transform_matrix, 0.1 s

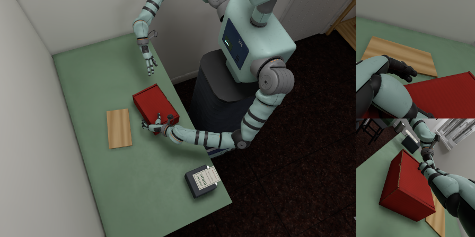R 397 -227 137, 2 20 -98, 14 97 21, 24, tips 47 87 62, 23 120 81, 4 128 86. L 478 51 82, -8 -90 -42, -97 -2 22, 76, tips 12 5 105, 18 -84 106, 3 -83 106. Base. Camera 607 571 1225, -21 -37 -91, -93 36 7
right matrix: -0.990 0.137 0.024 0.397 0.139 0.969 0.205 -0.227 0.004 0.206 -0.978 0.137; gripper: 0.024; thumb: 0.047 0.087 0.062; index: 0.023 0.120 0.081; middle: 0.004 0.128 0.086
left matrix: 0.209 -0.975 -0.077 0.478 -0.430 -0.021 -0.903 0.051 0.878 0.221 -0.424 0.082; gripper: 0.076; thumb: 0.012 0.005 0.105; index: 0.018 -0.084 0.106; middle: 0.003 -0.083 0.106
base: 0.000 0.000 0.000

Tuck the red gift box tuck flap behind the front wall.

right matrix: -0.990 0.137 0.024 0.398 0.139 0.969 0.205 -0.226 0.005 0.207 -0.978 0.137; middle: 0.003 0.128 0.087
left matrix: 0.204 -0.976 -0.073 0.479 -0.432 -0.023 -0.901 0.051 0.878 0.215 -0.427 0.082; gripper: 0.072; thumb: 0.006 0.001 0.105; index: 0.018 -0.083 0.105
